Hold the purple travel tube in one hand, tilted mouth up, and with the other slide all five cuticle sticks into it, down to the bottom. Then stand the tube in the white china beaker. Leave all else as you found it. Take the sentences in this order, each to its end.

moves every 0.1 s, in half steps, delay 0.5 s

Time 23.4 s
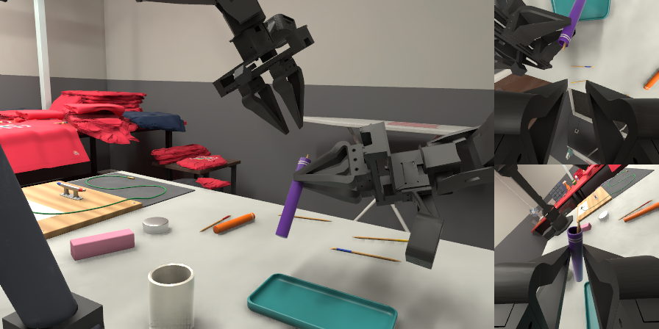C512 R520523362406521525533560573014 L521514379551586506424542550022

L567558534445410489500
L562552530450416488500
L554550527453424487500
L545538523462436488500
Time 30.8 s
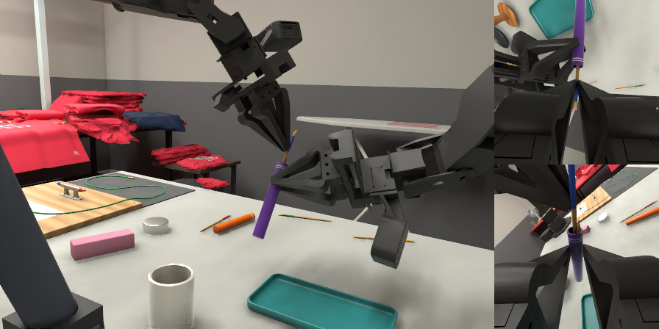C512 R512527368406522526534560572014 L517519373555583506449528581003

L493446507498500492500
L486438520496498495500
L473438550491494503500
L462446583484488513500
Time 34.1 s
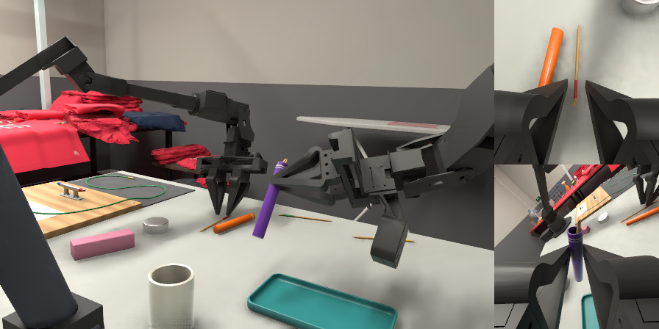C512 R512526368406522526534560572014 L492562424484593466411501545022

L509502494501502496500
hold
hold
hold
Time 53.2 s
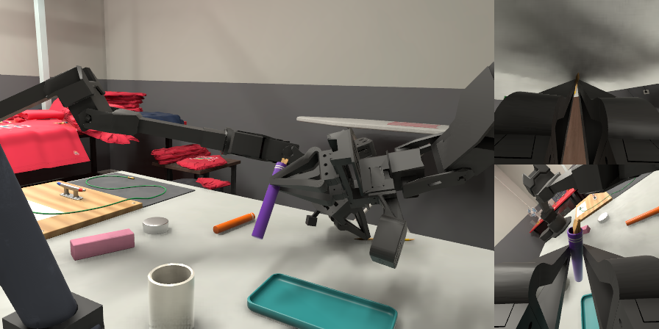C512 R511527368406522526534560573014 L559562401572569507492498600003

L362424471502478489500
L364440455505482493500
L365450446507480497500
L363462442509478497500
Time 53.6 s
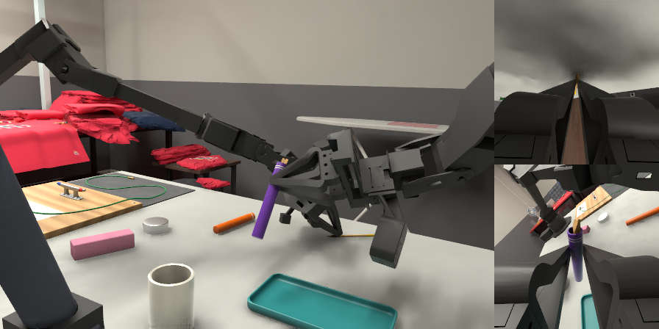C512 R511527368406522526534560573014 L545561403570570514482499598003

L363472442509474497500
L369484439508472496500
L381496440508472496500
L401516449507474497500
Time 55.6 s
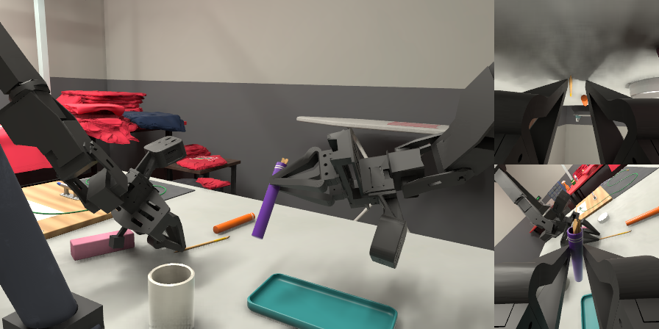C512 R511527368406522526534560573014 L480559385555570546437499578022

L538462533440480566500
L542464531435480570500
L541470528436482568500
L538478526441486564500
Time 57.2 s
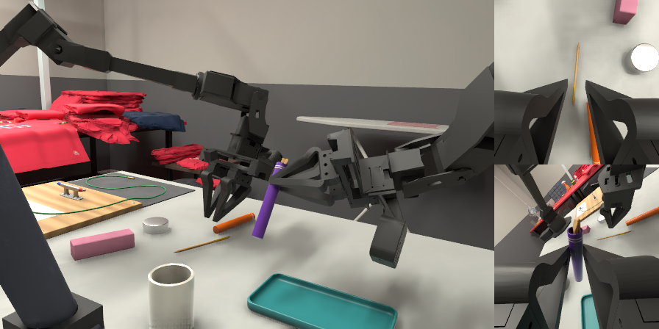C512 R511527368406522526534560573014 L489553397465592481431489572022

L515536506501506496500
L508536503501504498500
L507526500
L504514501499502497478
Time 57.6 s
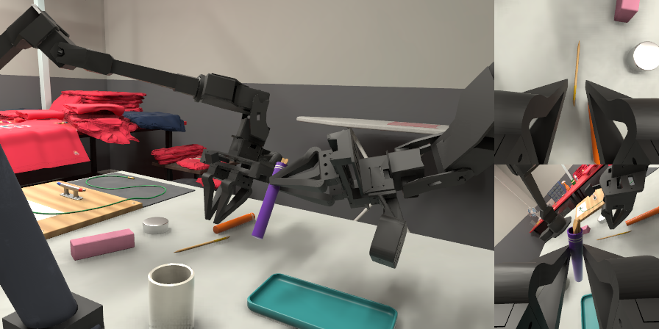C512 R511527368406522526534560573014 L490555397465592481432489573022

hold
hold
L508502491
hold
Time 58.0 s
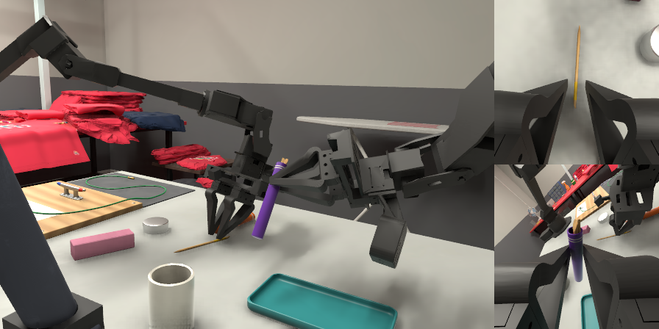C512 R511527368406522526534560573014 L491562398465592482434489574022

hold
hold
hold
L512470494501502491500
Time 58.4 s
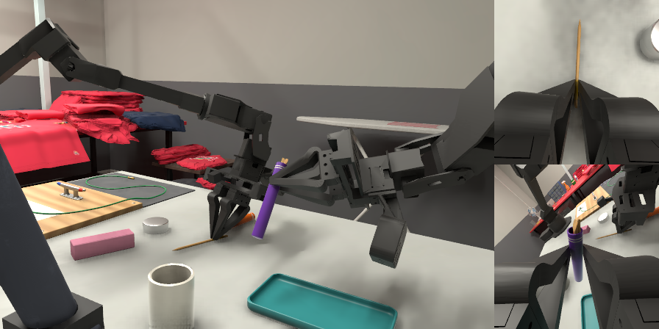C512 R511527368406522526534560573014 L490563399464592482434489574003

L517436497505500486500
L526400494508500474500
L537362492513500460500
L552336485517502446500
L562324477521504434500
L571318471523504428500
L580314465523504424500
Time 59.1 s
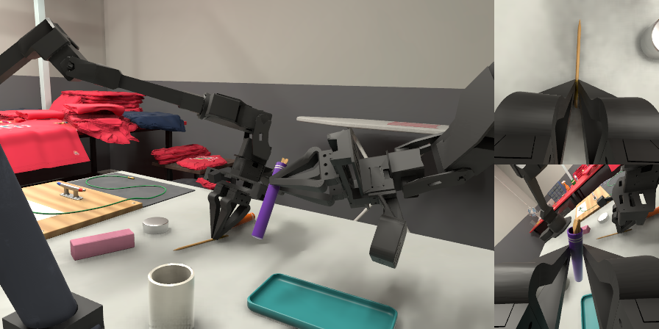C512 R511527368406522526534560573014 L491562399465592482434489574003

L584308463524504422500
L588304461526504420500
L589302459524502419500
L590306457524502419500
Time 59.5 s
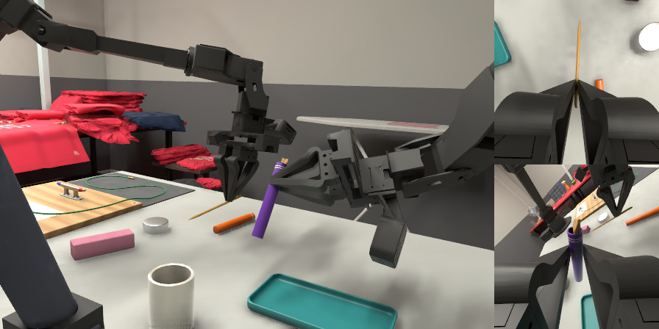C512 R511527368406522526534560573014 L498543397489599491433499574003

L574332456520502429500
L555364458518504442500
L534402461513502456500
L517430465509502465500
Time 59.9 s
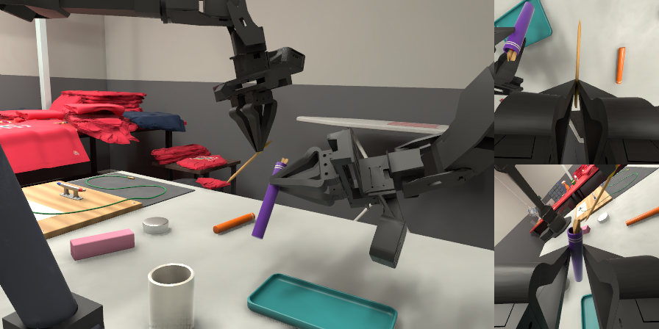C512 R511527368406522526534560573014 L510520392524597503436514576003

L500456471
L490470479
L489472488
hold
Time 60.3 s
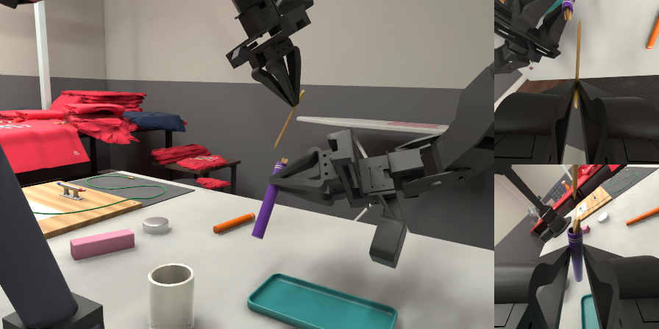C512 R511527368406522526534560573014 L522503386553584512444524579003

hold
hold
hold
L490460493
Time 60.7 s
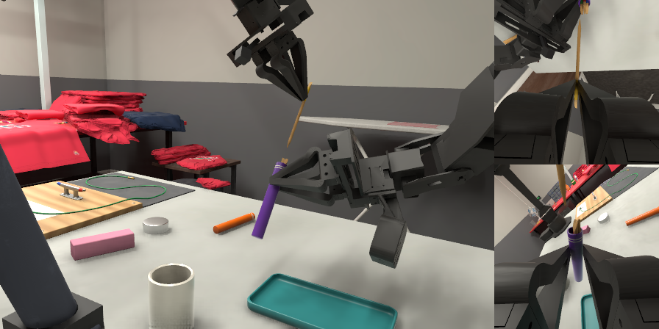C512 R511527368406522526534560573014 L524502382560579514446527580003

L490466490
L487470487
L489474485
L488478482
L486482481
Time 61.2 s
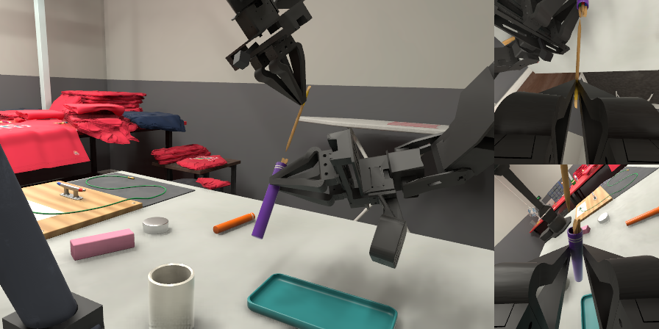C512 R511527368406522526534560573014 L523503382560579514446526580003

L481490478
L480498472501500488500
L480502469
L478506468
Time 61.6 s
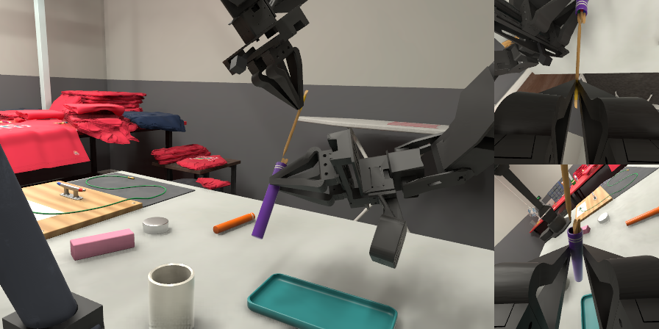C512 R511527368406522526534560573014 L522505381560579514446527580003

L480502469
L483500471
L486496474
L489490478
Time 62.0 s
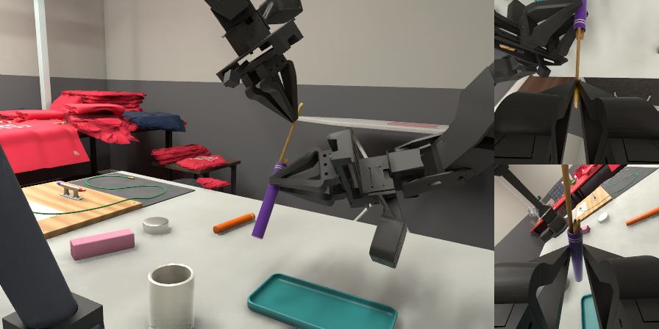C512 R511527368406522526534560573014 L520509378560578515446527579003

L491482484
hold
hold
hold
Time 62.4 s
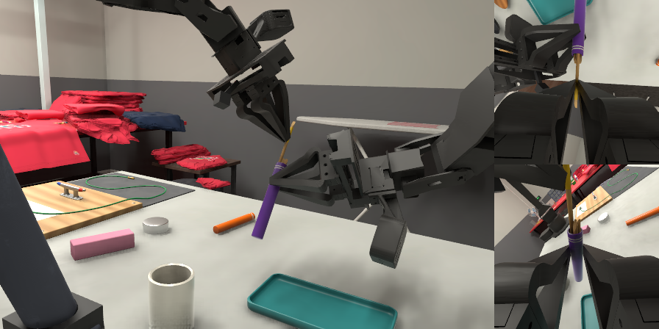C512 R511527368406522525534560573014 L517515375561578515446527580003

R497480505506500502500 L498460496498500492513
R494480505 L497454498500500490500
L496440499
L492426502
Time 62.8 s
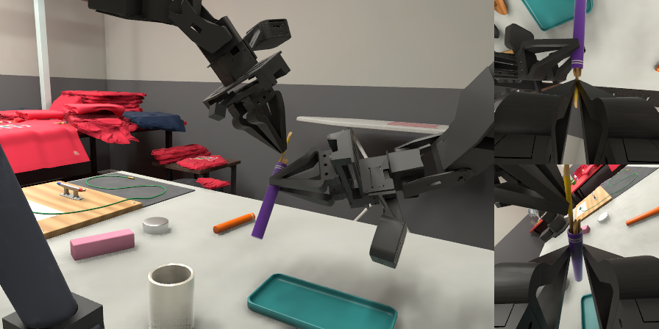C512 R511527368406522526534560573014 L516518373561578515446527580003

L478416507498498492500
R493478503507498500500 L461406514498496492500
R485472490511494498500 L437400527500490490500
R472464474517490492500 L411404541500484490500
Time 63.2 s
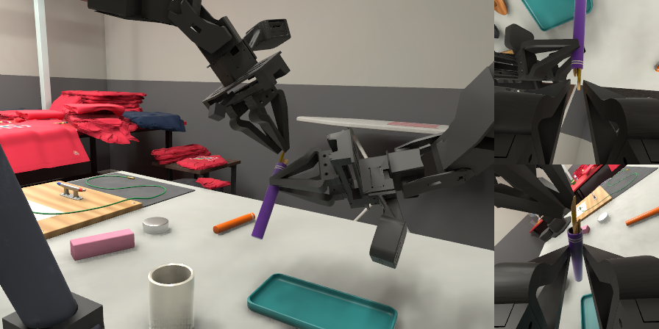C512 R511527368406522526534560573014 L516518373561578515446527580016

R447446454530482484500 L393424550500478493500
R422432434543472476500 L390440551500476493500
R397432413551464467500 L407456543500480493500
R384436401555460462500 L431466533499486494500
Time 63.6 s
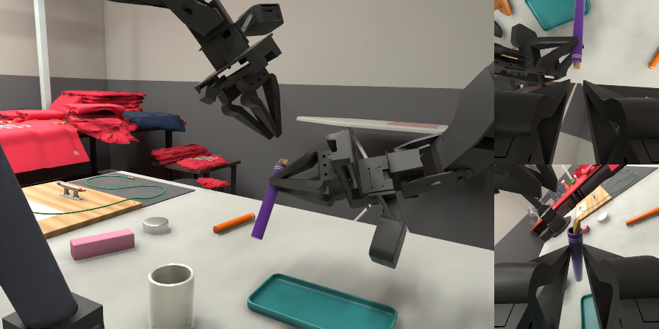C512 R511527368406522525534560573014 L513512373561578516445527579016

R381442401559460460500 L458472522
R388454409555462462500
R407476427547468467500
R430496447537474474500
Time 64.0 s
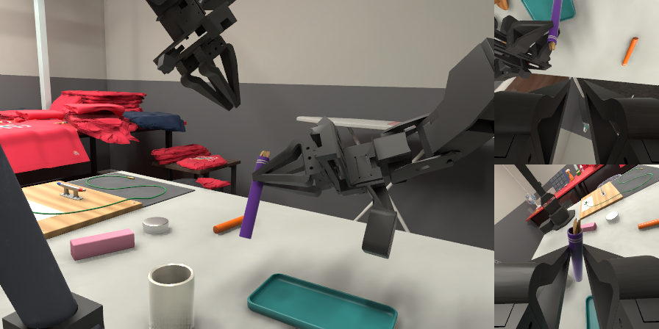C512 R502523359407531518531544584014 L496503380559577523436528572016

R456498472527482485500
R475494490517490492500
R486490503511496498500
R491484506
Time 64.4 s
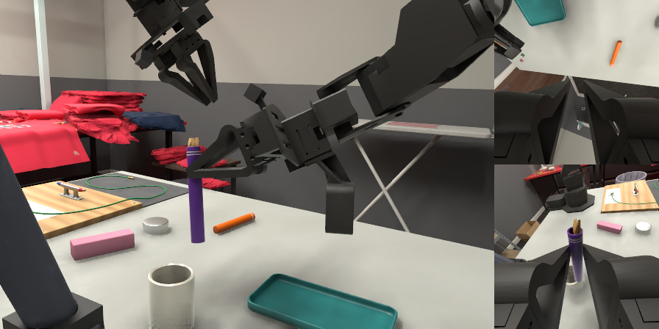C512 R485521343413549508517515597014 L491503382558577524434527570016

L495476504500498493500
R492480504
hold
hold
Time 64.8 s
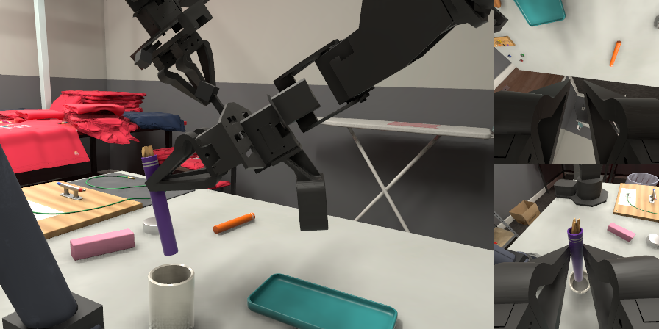C512 R480524339417555506510504599014 L491503382558578524434527570016

R493482503503500499500
R492486502500500493500
R493498500497500486500
R496512499500500483500
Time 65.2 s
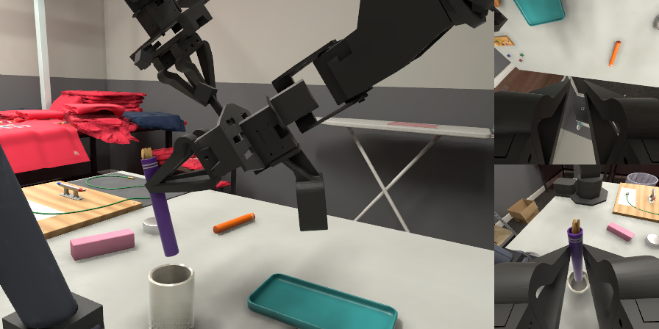C512 R480524339417555507510503599014 L491503383558578525434527570016

R502536497500500486500
R507554497501500491500
R507560500
R506560499
R502544504499502502500
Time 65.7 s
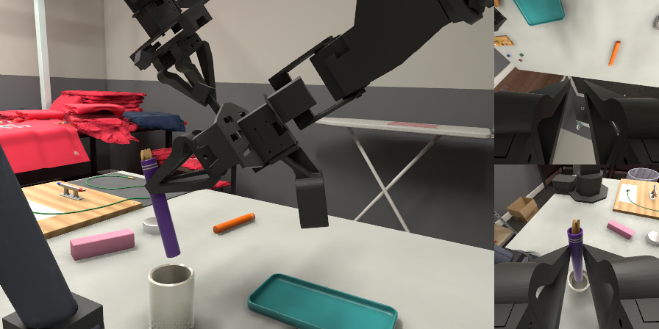C512 R480525339419559506511505599014 L491503383558578525434527570016

R501530506
R501518506
R503508507501502503500
hold
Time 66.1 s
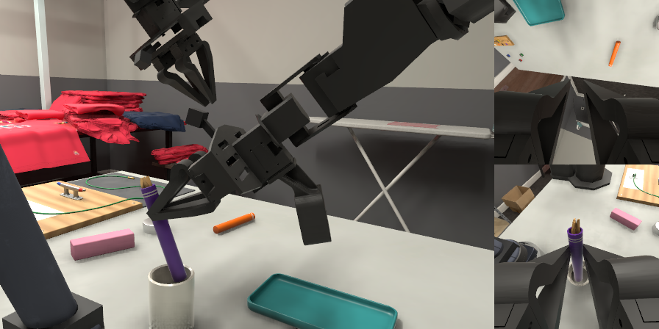C512 R481533338424565505511504599014 L491503383558578525434527570016

hold
R501494506
hold
R501492506502502501518
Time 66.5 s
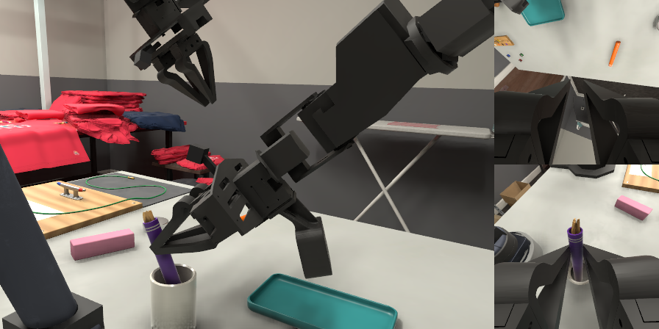C512 R481540338424565505511505599014 L491503383558578525434527570016

R499492504
R499490504
R503476502502500504500
R508460498
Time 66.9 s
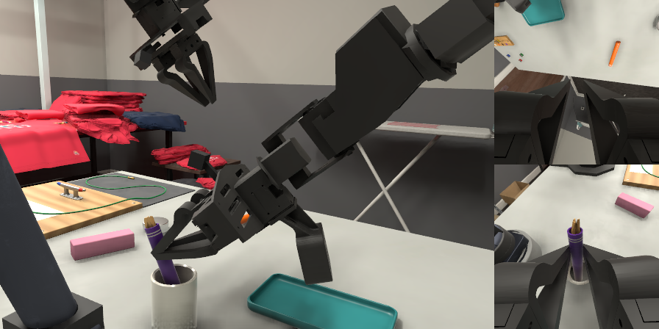C512 R481541338424565505511506599014 L491503383558578525434527570016

R521444498
R534424499
R545398505507502507500
R550376508
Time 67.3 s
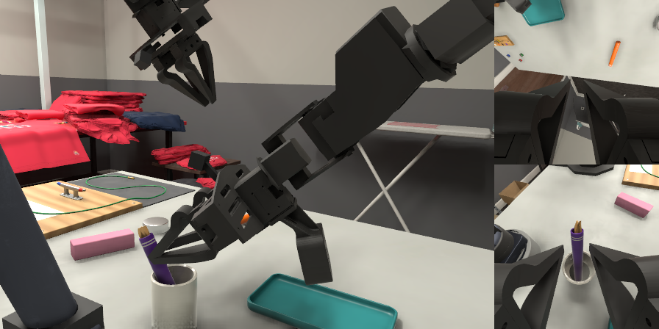C512 R482541338424565505511505599032 L491503383558578525434527570016

R554362506508500506500
R554360503
R547368503
R539386503
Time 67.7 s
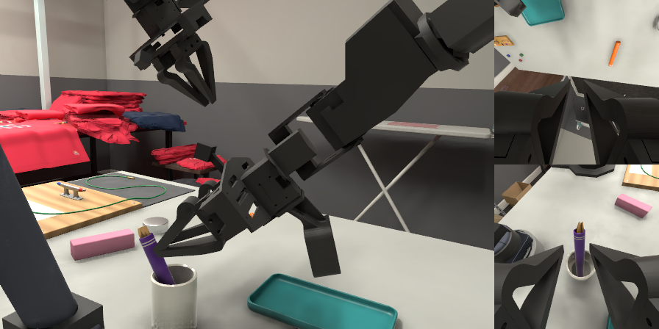C512 R484538337424565504511507599032 L491503383558578525434527570016

R528414502
R516438501
hold
hold
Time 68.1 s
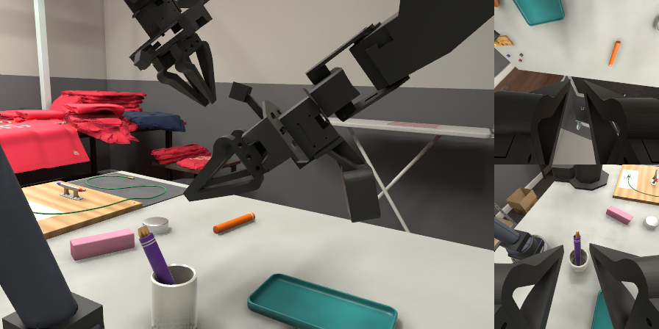C512 R492523337423564504511507599032 L491503383558578525434527570016

hold
R500466507
hold
hold
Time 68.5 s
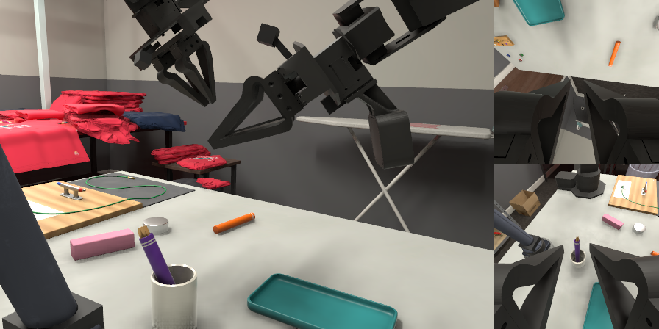C512 R497512337424564504510506599032 L491503383558578525434527570016

hold
hold
hold
hold
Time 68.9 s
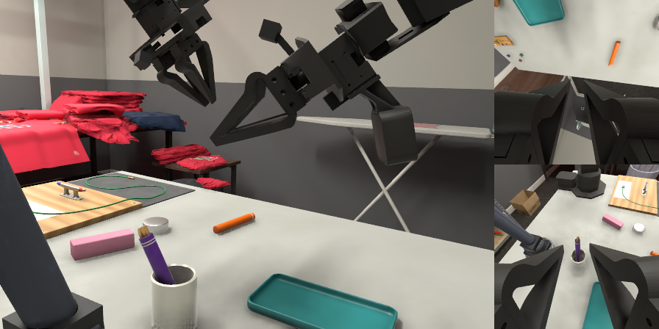C512 R497512336424564504510506599032 L491503383558578525434527570016

hold
hold
hold
hold
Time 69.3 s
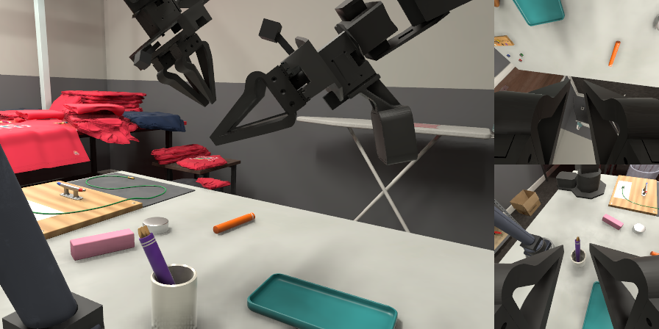C512 R497512336424564504510506599032 L491503383558578525434527570016

done
